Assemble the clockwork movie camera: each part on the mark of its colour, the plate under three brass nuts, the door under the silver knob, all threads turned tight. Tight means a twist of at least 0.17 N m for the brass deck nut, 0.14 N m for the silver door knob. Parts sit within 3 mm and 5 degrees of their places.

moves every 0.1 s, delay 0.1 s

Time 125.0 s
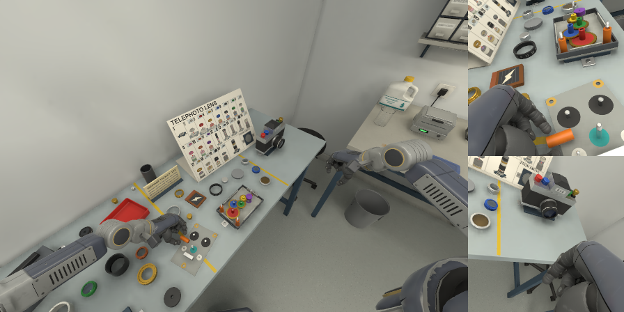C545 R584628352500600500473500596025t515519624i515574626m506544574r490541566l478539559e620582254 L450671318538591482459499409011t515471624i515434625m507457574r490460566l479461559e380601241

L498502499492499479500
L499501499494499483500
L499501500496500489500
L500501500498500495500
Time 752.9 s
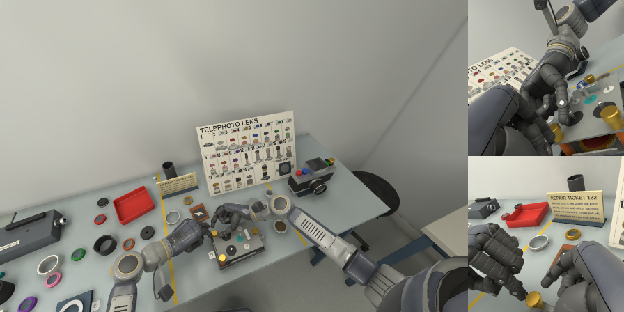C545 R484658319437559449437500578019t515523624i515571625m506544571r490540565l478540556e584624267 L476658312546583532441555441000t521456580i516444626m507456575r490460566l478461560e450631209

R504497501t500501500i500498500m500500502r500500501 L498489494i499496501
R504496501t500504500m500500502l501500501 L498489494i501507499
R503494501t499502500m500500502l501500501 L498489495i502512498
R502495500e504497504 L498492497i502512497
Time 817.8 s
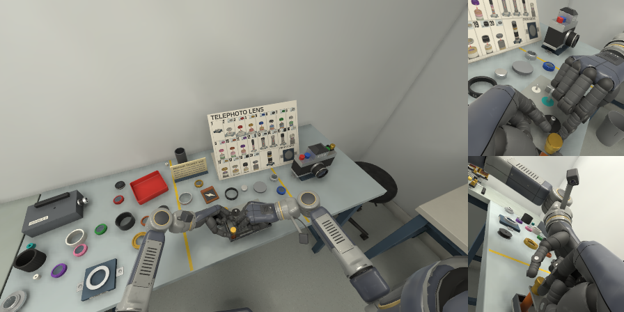C545 R504658319446583487416446497000t521544580i516557627m506543574r490540566l478539560e581627260 L495658320575559470463500407017t516476624i515431625m507457567r490460559l478459553e442636234

R493498504500484500500i497520501 L497500495500483500500m499500506r500499505l500500503
R492498504500484500500i497518501 L497500496500483500500m500500502r500501505l500500503
R492498504501485501500i497517501 L498500496500484500500m500499502r500501505l500500502
R489498501501491501500i497516501e496491523 L499500496500484499500r500500502
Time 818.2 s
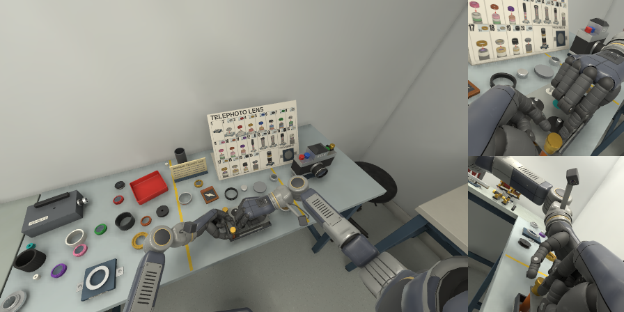C545 R504658321451584475419446477000t521544580i516557627m506543574r490540566l478539560e582621277 L494658319580559490488500401017t515476624i515431625m506457572r490460565l478460557e445635221

R487499497500497501500i497515501e497497509 L499500496500484499500r500500501l501500501
R486501495i497516502e496501502 L498499496500484500500m500499501l501500501
R485502495i497515502 L498499496501484500500e510491476
R485502494i497516503 L498500496501484500500
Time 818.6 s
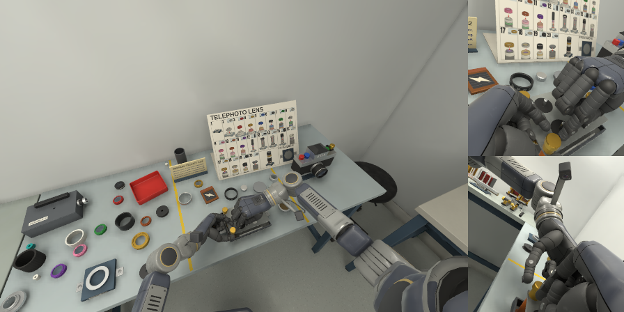C545 R501658321451583474420445475000t521544580i517548625m506543574r490540566l478539560e581620279 L494658319580559508510500400017t515476624i515431625m506457574r490460566l479460559e447632212

R485503494 L499500496500485500500l500501501
R486504494 L499499497500491500500
R487504494i496523505 L498500498500497499500
R486504494
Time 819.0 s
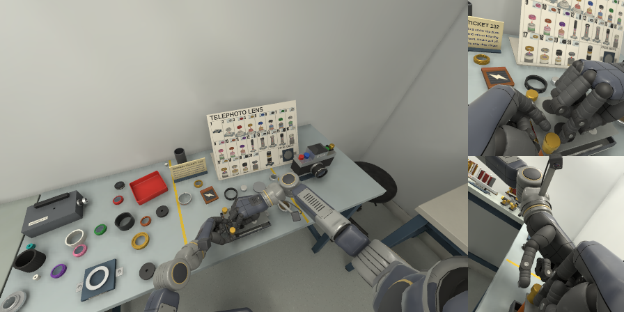C545 R498658321451583474420445475000t521544580i519540621m506543574r490540566l478539560e579620279 L494658318578559522527500404017t515476624i515431625m506456574r490460566l479461560e451629204

R486503494i495524506 L497500499500500500500
R487503494i495527507
R488503494i495529507
Ri494530508
Ri494531508
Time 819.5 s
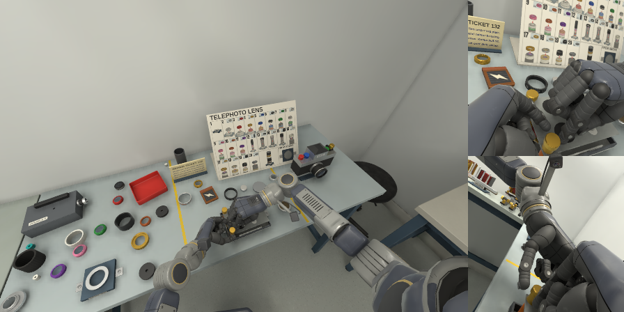C545 R497658321451583474420445475000t521543581i519537620m506543574r490540566l478539560e579620279 L494658318578559522527500404017t515476624i515431625m506456574r490460566l479461560e451629204

Ri494532508 Lt500497500i500504500
Ri494534508 Lt500496500i500505500
R489503493i494535508 Li500505500
Ri494536508 Lt500496500i500505500
Ri493537508 Li500505500
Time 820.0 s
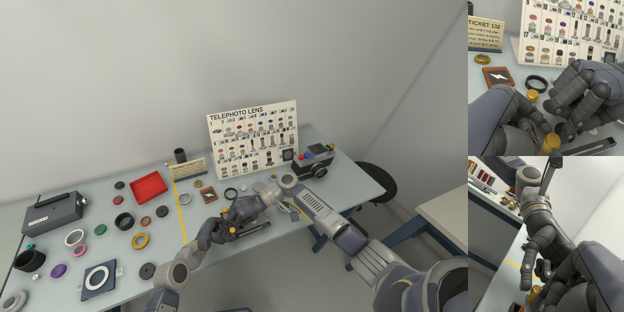C545 R497658320451583474420445475000t521543581i519537620m506543574r490540566l478539560e579620279 L494658318578559522527500404011t515472624i516435626m506456574r490460566l479461560e451629204

Ri493538508 Lt500497500i500505500
Ri493539508 Lt500499500i500502499
Lt501486496i502515495m500500499r500500499l500499499
Ri493539508 Lt503472489i505528487m500500497r500500497l501500497
Ri493539508 Lt505463482i508536480l501499497
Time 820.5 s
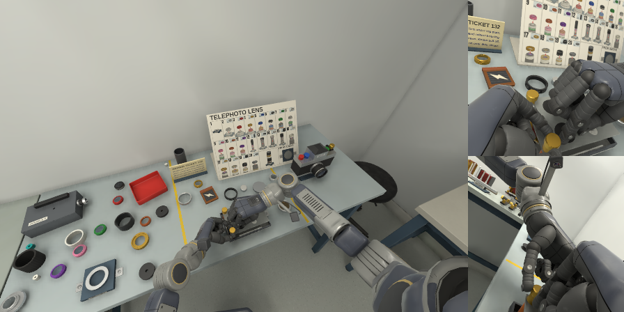C545 R497658320451583474420445475000t521543581i519538620m506543574r490540566l478539560e579620279 L494658318578559522527500404007t515470624i515439625m506456573r490460565l478461559e451628204

Lm500500497r500500497
Li507536480m500500497r500500497l501500498
Lm500500497l500500498
Lm500500497r500500497l500500498
hold
Lm500500497r500499497l500499498
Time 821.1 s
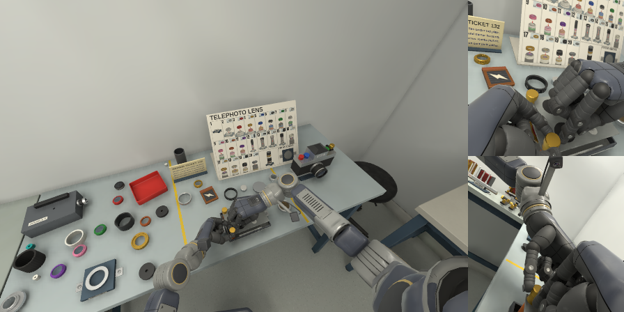C545 R497658320451583474420445475000t521543581i519538620m506543574r490540566l478539560e579620279 L494659318578559522527500404006t515468624i516440625m507456567r490460559l479460554e451628204

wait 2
Lt505465483m500500497r500499498l500499498
hold
L496499499
Lm500499499r499499499
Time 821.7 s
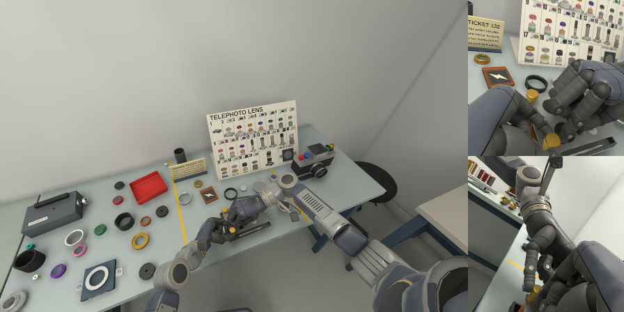C545 R497658320451583474420445475000t521543581i519538620m506543574r490540566l478539560e579620279 L494659318578559522527500404006t515468624i516440625m507456563r490459556l478459551e451628204

Ri493539508
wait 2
R487503492 L497499500500507500500
R488503491 L497499501500513500500
L497499501500515499500
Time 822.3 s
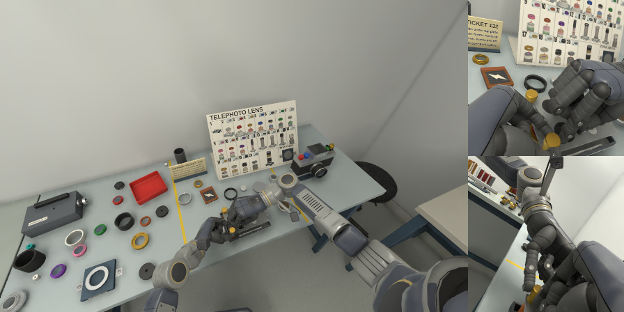C545 R497658321451583474420446475000t521543581i519538620m506543574r490540566l478539560e579620279 L494658319579559516520500402006t515468624i516440625m507455562r490458556l478458551e448630208

R488503490 L498499501500514499500
R488503490500501501500 L498499501500511499500
R488503490500503501500i493540508 L499498500500509499500t503463482i507534481r500499500
R488503489499505500500i493540508 L500499499500508500500
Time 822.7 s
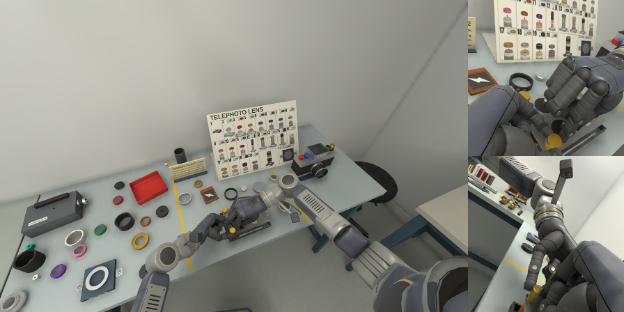C545 R498658320451583476420446476000t521543581i519537620m506543574r490540566l478539560e580621276 L494659319581559502502500400007t516469624i516441625m507455562r490458556l478458551e446633214

R488503490499506500500 L500499499501507500500
R488503490499506501500 L500499499501507499500
R488503490499506501500 L500499499500507499500
R488503490500506501500 L500499499500508499500
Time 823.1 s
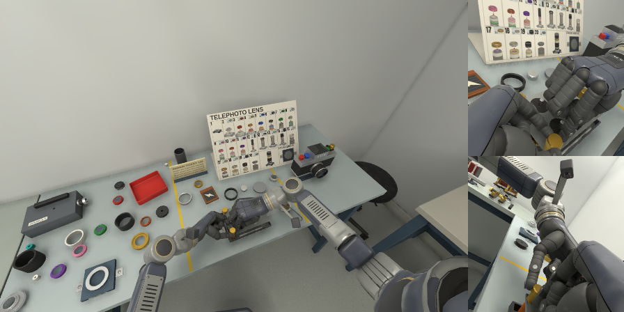C545 R498658320449584480417446485000t521543581i519538620m506543574r490540566l478539560e580624270 L494659319581559494492500400006t516469624i516441625m507455562r490457556l478458551e445634219

R487503490499506501500 L501498499500507500500
Re498504492 L503499497499505500500
Ri493540508 Lt508483492i505523487
Lt507489496i503519491m500500501
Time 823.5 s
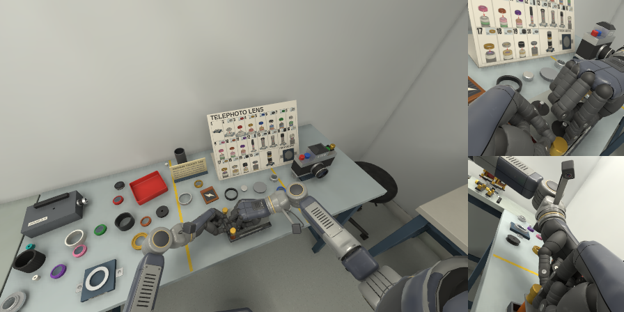C545 R498658319447583484417446491000t521543581i519537620m506543574r490540566l478539560e581625266 L493658320580559489486500401000t510453618i517450622m507455562r490457556l478458551e444635222

Lt505509507i498490504m499502512r500503510l501502509
R488502491 L504500492t505517506i497486503m500502508r500502507l501502506
R493501493 L501500493t506520505i497481502
R499501495 L498501494t507525504i498489500m500500502r500500502l500500502
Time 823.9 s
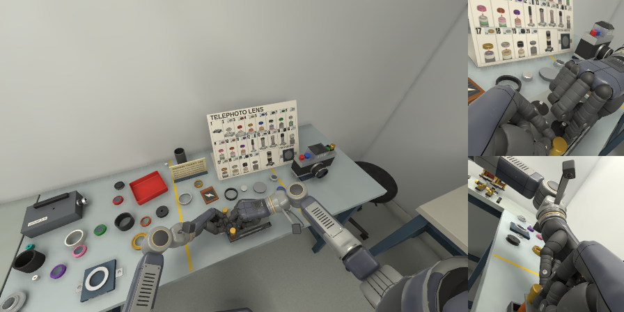C545 R499658320447583484417446490000t521543581i519538621m506543574r490540566l478539560e581625266 L493658320580559488485500401000t509455620i516439625m506457571r490460563l479461557e445635222

R504499497500500501500i494539507 L498501495500501499500t509523503i500496500r500500502
R505497497i494537505 L497500498t504510501r500500502
R504493497 L496497499t500499500m500500502r500500502l500500501
R502489498i496527502 L495493500t498495500r500500501
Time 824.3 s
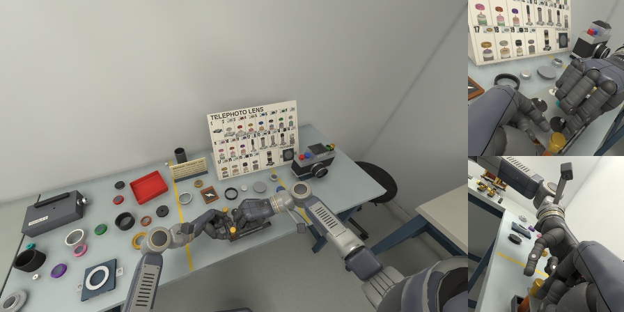C545 R503658320447583484417445490000t521544580i516553626m506543574r490540566l478539560e582625266 L493658319580559487484500401020t517479624i515432625m506457573r490460565l479461559e445635223

R501482499i496523501 L494487500t498495500
R504478500500500499500i500497500 L494483500500500501500m500499501
R509476501501503496500i503480497e513493499 L494483498501498505500
R514476503502507492500i503478496e516491496 L495485496501496511500
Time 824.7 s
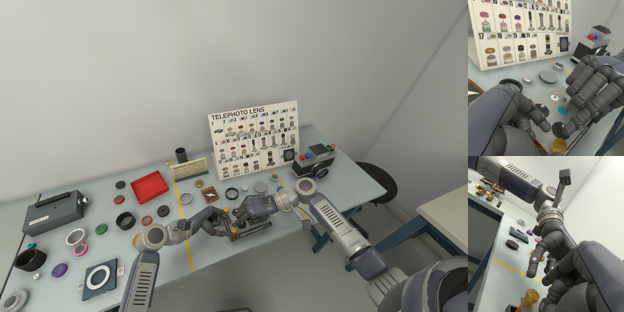C545 R506650320448584484416446491000t521544580i514568628m506543574r490540566l478539560e587623265 L491652320579560488484500401015t515474624i515432625m507457574r490460566l478461560e446635223

R521475505503511487500i502485497e519488494 L495484494501494517500
R526474507503514483500e523484495 L494483494502492522500
R531478508503516481500e525482497 L492484494502491524500
R534484510502516481500e524480499 L489487495501491525500
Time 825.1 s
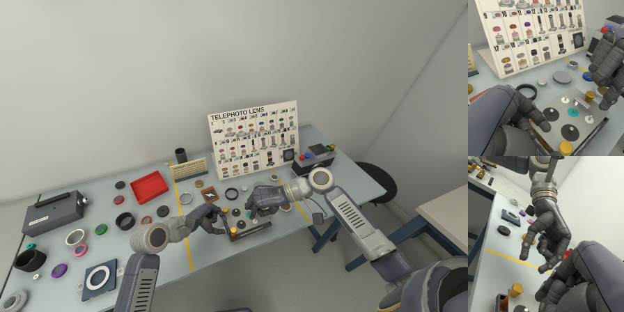C545 R516640324466594495406466505000t521544580i517548625m506543574r490540566l478539560e596616263 L487646318560580497495500400015t515474624i515432625m507456575r490460566l478461560e444635222

R536488511500515481500 L487489496499491525500
R536488511499515482500 L486491497499491525500
R531490509499512485500 L485492497498491525500
R523492506499509489500 L485492497497492524500
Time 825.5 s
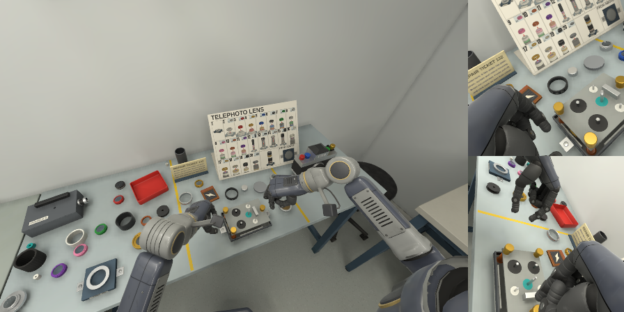C545 R533634329492600500404493527000t521544580i517548625m506543574r490540566l478539560e605607264 L481642317527596502509500400015t515474624i515432625m507456575r490460566l478461560e441636232

R512495503 L486493497497493519500
R503498500500501498500 L488495497498495514500
L493497498499497508500
hold
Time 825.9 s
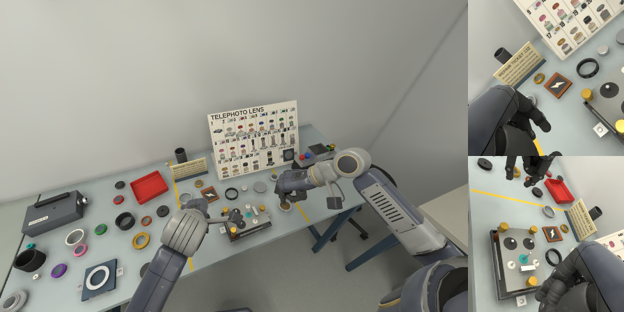C545 R539633330500600500406500533000t521544580i517548625m506543574r490540566l478539560e606605265 L475639316501600501518500402015t515474624i515432625m507456575r490460566l478461560e441636241

hold
hold
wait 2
L500500499
L501501499
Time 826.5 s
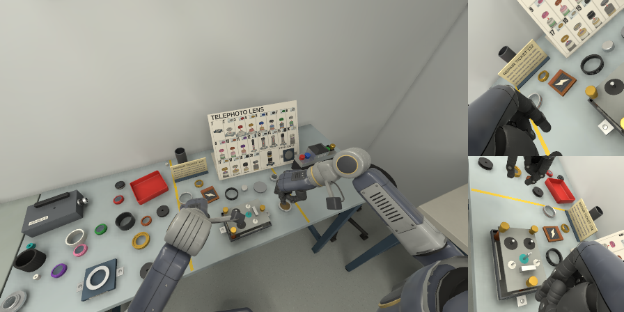C545 R538633330500600500406500533000t521544580i517548625m506543574r490540566l478539560e606605265 L475639316500600500519500402015t515474624i515432625m507456575r490460566l478461560e441636241

hold
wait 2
Rt500500504i500505502
Rt499496522i498521504
Rt496476541i497540503
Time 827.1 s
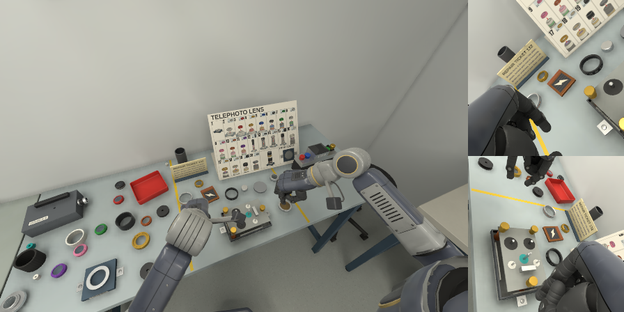C545 R538633330500600500406500533000t521544587i517554626m506543574r490540566l478539560e606605265 L475640316500600500519500402015t515474624i515432625m507456575r490460566l478461560e441636241

Rt495452538i499545500l501500500
Rt496449520i500539495
Rt498469504
Rt499485498
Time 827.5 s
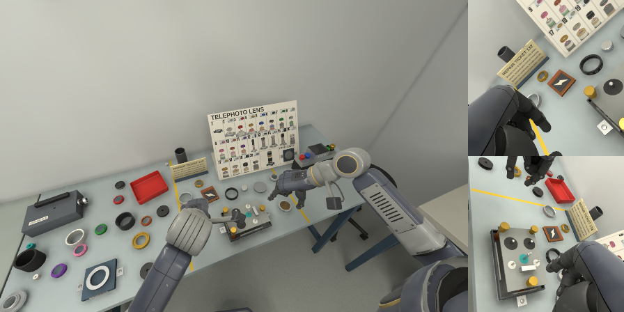C545 R538633330500600500406500533059t516497625i515598626m506543574r490540566l478539560e606605265 L475640316500600500519500402015t515474624i515432625m507456575r490460566l478461560e441636241

hold
Rt500496499
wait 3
L499499500
L498500503
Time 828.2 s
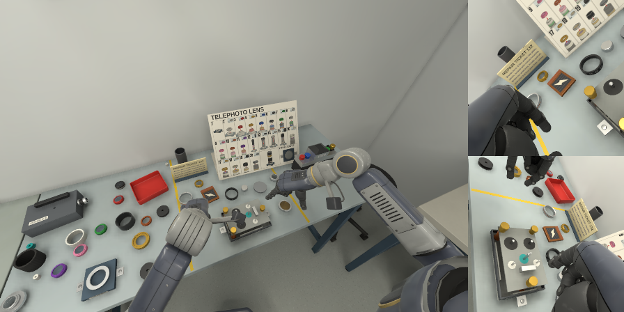C545 R538633330500600500406500533071t515487623i515602625m506543574r490540566l479539560e606605265 L475639316500600500519500402015t515474624i515432625m507456575r490460566l478461560e441636241

L496500508
L494500513
L491501518e495498512
L487502522e492497515
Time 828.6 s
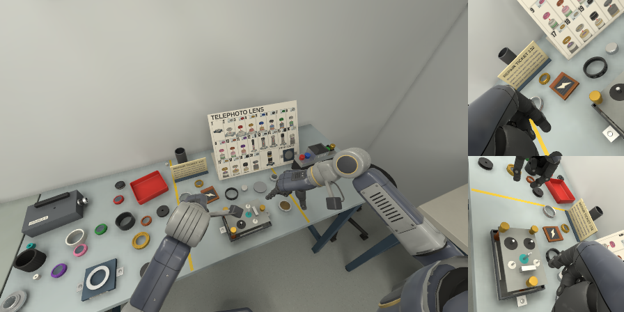C545 R538633330500600500406500533070t515487623i515602625m506543574r490540566l479539560e606605265 L473640322500600500519500402015t515474624i515432625m507456575r490460566l478461560e440635245

L482501526501500499500e491497516
L478501529501499499500e489496517
L471501531e485495519
L464502533501498500500e481493518
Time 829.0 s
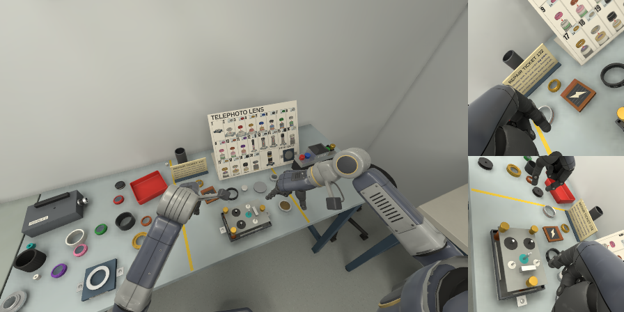C545 R538633330500600500406500533070t515487623i515602625m506543574r490540566l479539560e606605265 L463641335501600500520500402015t515474624i515432625m507456575r490460566l478461560e435634253

L456502533501497500500e477492517
L448502531500496500500e473490515
L439502527500495500500e470488512
L430501523500493500500e466487507
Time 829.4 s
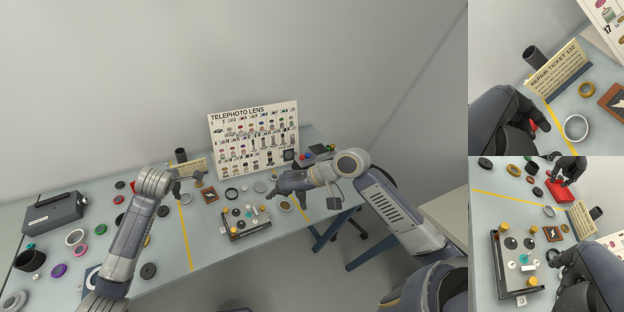C545 R539633330500600500406500533070t515487623i515602625m506543574r490540566l479539560e606605265 L441642350500600500526500403015t515474624i515432625m507456575r490460566l478461560e423629260

L423501517500492500500e463485503
L418501510500492500500e461483498
L413500501500491500500e461482492
L409499492500489500500e462481487
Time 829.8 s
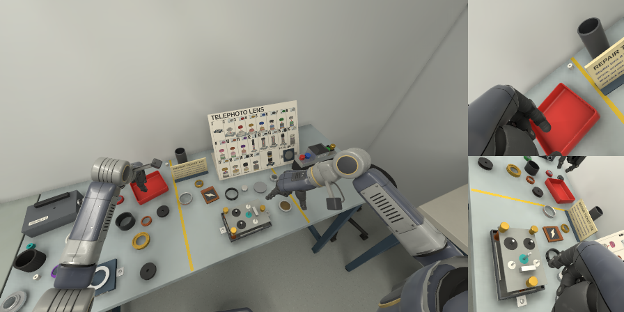C545 R539633330500600500406500533070t515487623i515602625m506543574r490540566l479539560e606605265 L410643355501600499536499407015t515474624i515432625m507456575r490460566l478461560e411624260

L408498483500488500500e464481483
L410498475500488500500e466480479
L413497468500487501500e470480476
L418495461500487501500e474480474
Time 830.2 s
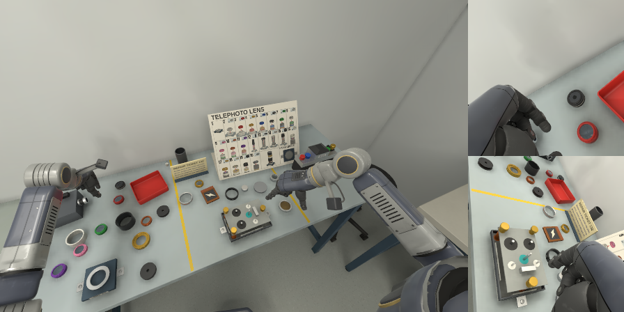C545 R539633330500600500406500533070t515487623i515602625m506543574r490540566l479539560e606605265 L365642345501600499554499416015t515474624i515432625m507456575r490460566l478461560e392613250

L425494457500488500500e478481473
L433494455500488500500e482482474
L442494456501489501500e485484475
L451494459501490501500e489486477
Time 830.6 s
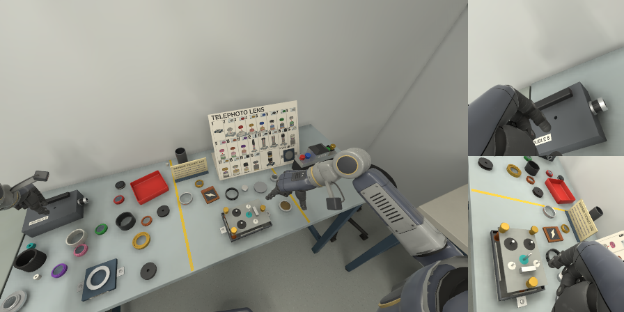C545 R539633330500600500406500533070t515487623i515602625m506543574r490540566l479539560e607605265 L338640329501600499567498426015t515474624i515432625m507456575r490460566l478461560e385607241

L461494463500491501500e492488481
L471494469500493501500e494490485
L480496477500495501500e496493489
L488497486
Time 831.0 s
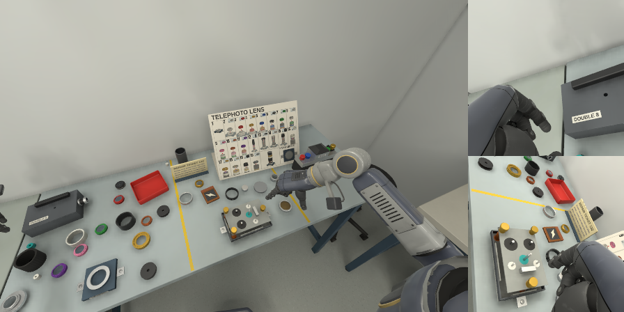C545 R539633330500600500406500533070t515487623i515602625m506543574r490540566l479539560e607605265 L320638313500600500576500435015t515474624i515432625m507456575r490460566l478461560e380601231

L496498494500499500500
hold
hold
hold
hold
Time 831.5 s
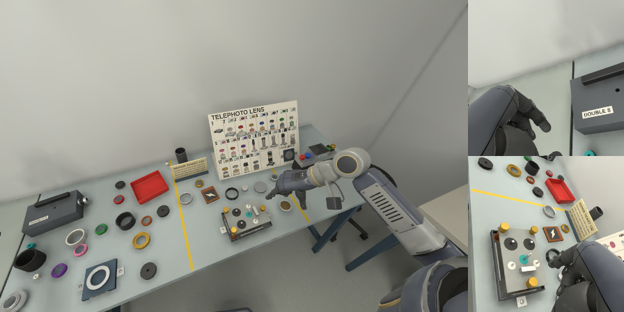C545 R539633330500600500406500533070t515487623i515602625m506543574r490540566l479539560e607605265 L319638312500600500577500436015t515474624i515432625m507456575r490460566l478461560e380601230

L502499499
L503498499
hold
hold
L501501499t500501500i500499500
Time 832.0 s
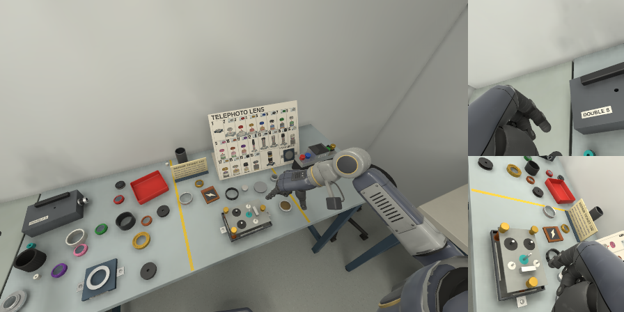C545 R539633330500600500406500533070t515487623i515602625m506543574r490540566l479539560e607605265 L319638312500600500577500436015t515474624i515432625m507456575r490460566l478461560e380601230

L501510499500497500500t500507500i500493500
L501519499500493500500
L501522500500484500500
L501522500500475500500
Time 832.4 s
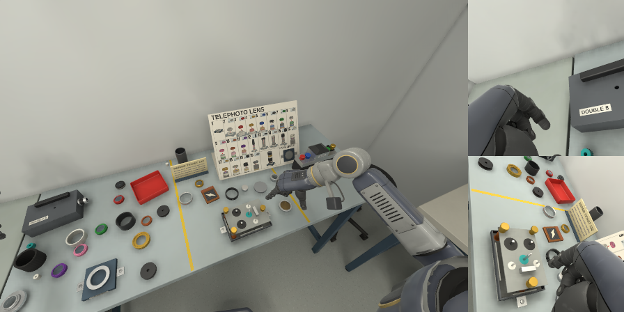C545 R539633330500600500406500533070t515487623i515602625m506543574r490540566l479539560e607605265 L319643312500600500582499443024t515480625i515426625m507456575r490460566l478461560e382604232

L501521499500472501500
L501519499500472501500e504505517
L501518499500471500500e502501520
L501519499500472500500e502500524
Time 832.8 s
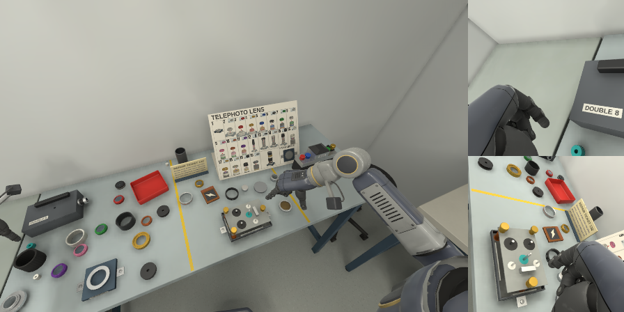C545 R539633330500600500406500533070t515487623i515602625m506543574r490540566l479539560e606605265 L319653312500600500598500481025t515481624i515425625m507456575r490460566l478461560e384607239

L500519499500474501500e502500524
L500518499500477501500
R501499499 L501519499500484500500
L501519499500492500500
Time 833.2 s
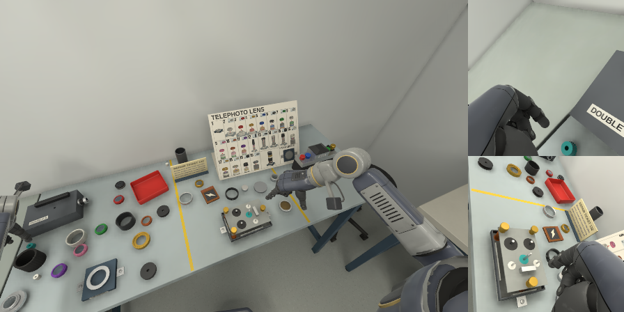C545 R539633330500600500406500533070t515487623i515602625m506543574r490540566l479539560e607605265 L319661312500600500598500518025t515481624i515425625m507456575r490460566l478461560e386607248

L501512499501497500500
hold
L500499499500500500500
hold
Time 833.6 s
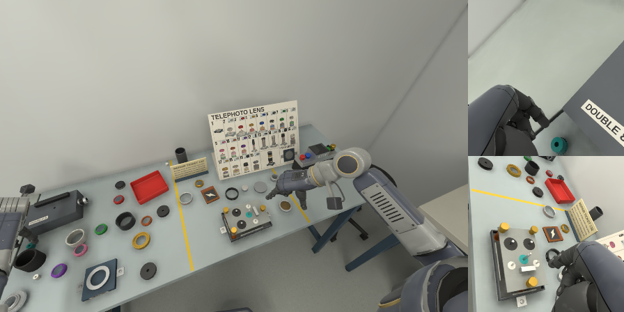C545 R539633330500600500406500533070t515487623i515602625m506543574r490540566l479539560e607605265 L319666312500600501597500523025t515481624i515425625m507456575r490460566l478461560e386607250

hold
L501509499t500495500i500504500
L501518498t500494500i500505500
L501514498
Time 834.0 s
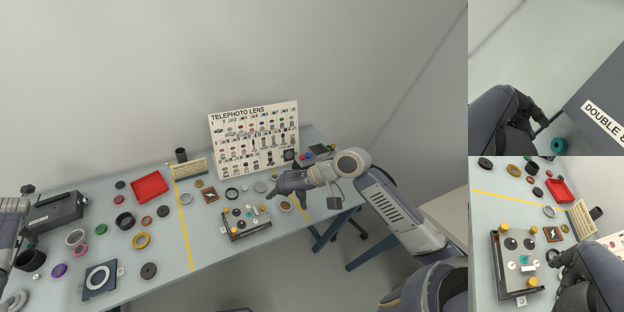C545 R539633330500600500406500533070t515487623i515602625m506543574r490540566l479539560e606605265 L319669312500600500597500523022t515479625i515427625m507456575r490460566l478461560e387608251

Lt500495500i500505500
Lt500496500i500505500
Lt500496500i500505500
Lt500496500i500505500
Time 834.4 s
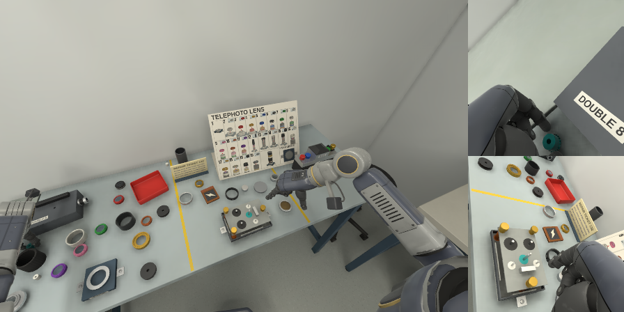C545 R539633330500600500406500533070t515487623i515602625m506543574r490540566l479539560e607605265 L319671312500600500597500523013t515473625i515433625m507456575r490460566l478461560e388608251

Lt500496500i500505500
L500499499t500496500i500505500
Lt500495500i501505500
Lt500498499i500502499
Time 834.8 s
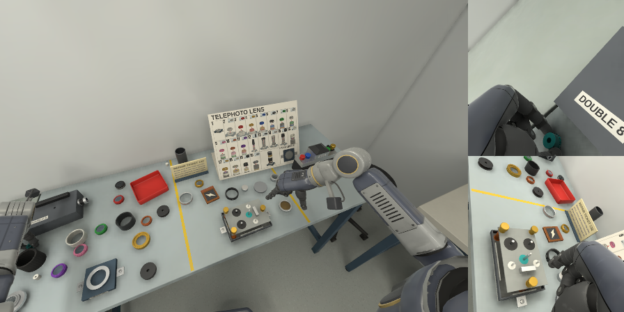C545 R539633330500600500406500533070t515487623i515602625m506543574r490540566l479539560e607605265 L319671312500600500597500523007t515469625i515438626m507456575r490460566l478461560e387608251

Lt501494498i501506498m500500498r500500498l501500499
Lt501491497i501509497m500500497r500500497l501500497
Li501508498m500500497
Li501508498m500500497r500500497l501500497
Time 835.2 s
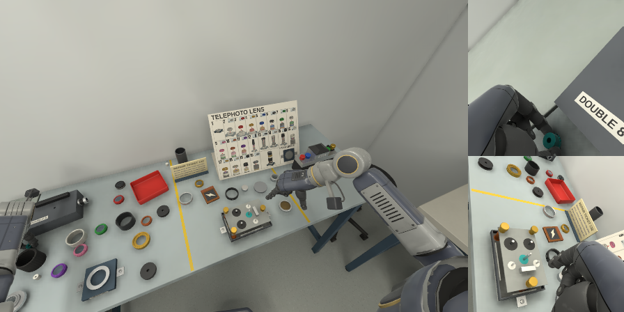C545 R539633330500600500406500533070t515487623i515602625m506543574r490540566l479539560e607605265 L319671312500600500597500523006t515468624i516439625m507456573r490460564l479461558e387608251

Lm500500497r500500497l501500498
Lm500500497l500500498
Lm500500497r500500497l500500498
L501498499
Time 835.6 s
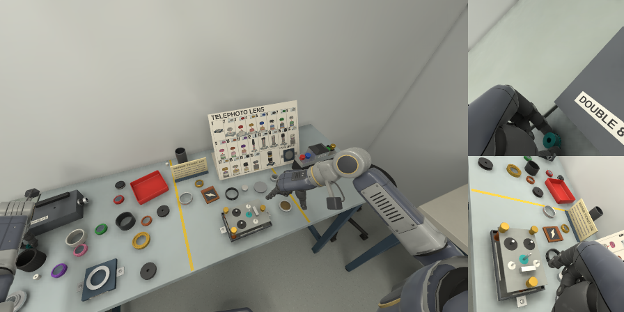C545 R539633330500600500406500533070t515487623i515602625m506543574r490540566l479539560e607605265 L319671312500600500597500523006t515468624i515439625m507456569r490460561l479461555e387608251

L501493499m500500497r500499497l500499498
L501487499
L504477500500501500500m500500497r500499498l500499498
L511468501500503500500e496497489
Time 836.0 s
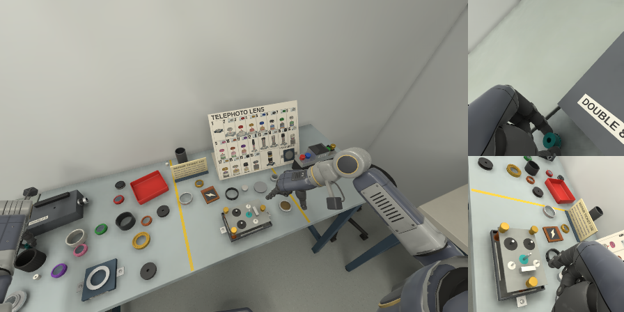C545 R539633330500600500406500533070t515487623i515602625m506543574r490540566l479539560e607605265 L320668312500600500597500523006t515468624i515439625m507456566r490459558l479460553e387608249

L524462502500507500500m500500497r500499499l500499499e498501483
L536461503500511500500e502506481
L545467504500513500500e505509482
L550473505500515500500m500499499r499499499e507509485
